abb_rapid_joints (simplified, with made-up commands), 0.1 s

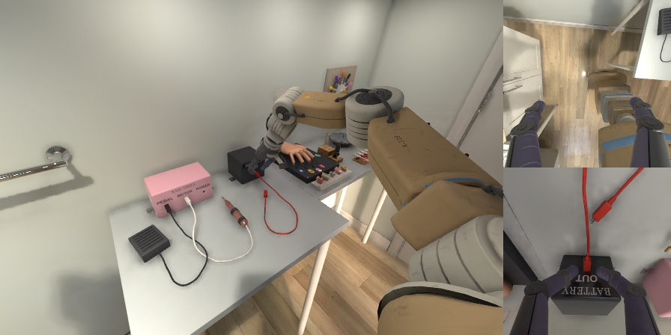R joints 111 50 -121 59 -54 10 22, 577 -526 69, 45 -5 -89, 12 99 0, 26, tips 0 -22 146, 0 21 147. L joints 165 12 -141 86 -80 69 -133, 359 253 333, 0 0 -100, 0 -100 0, 126, tips 0 75 146, 0 -74 147. Torso joints 400. Base. Head -42 32. Camera 99 -62 490, 63 -57 -53, -67 -74 0
T_ROB_R: MoveAbsJ [110.8,49.8,-120.8,59.4,-54.1,9.7,21.7], v10, fine, tool0;
T_ROB_R: g_MoveTo 26.4;
T_ROB_R: Set_thumb [0.0,-21.6,146.1];
T_ROB_R: Set_index [0.0,21.4,146.6];
T_ROB_L: MoveAbsJ [165.0,11.9,-140.5,86.4,-80.3,69.3,-133.4], v10, fine, tool0;
T_ROB_L: g_MoveTo 126.1;
T_ROB_L: Set_thumb [0.0,74.6,146.0];
T_ROB_L: Set_index [0.0,-74.0,146.6];
Set_torso [399.5];
Set_base [0.0,0.0,0.0];
Set_head [-41.9,31.7];

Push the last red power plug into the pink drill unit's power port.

T_ROB_R: MoveAbsJ [113.1,52.7,-118.3,69.0,-59.1,1.5,32.5], v400, fine, tool0;
T_ROB_R: g_MoveTo 26.7;
T_ROB_R: Set_thumb [0.0,-21.7,145.8];
T_ROB_R: Set_index [0.0,21.9,146.7];
T_ROB_L: MoveAbsJ [164.9,11.9,-140.6,86.4,-80.3,69.3,-133.4], v10, fine, tool0;
Set_base [0.1,0.0,0.0];
Set_head [-41.8,31.7];
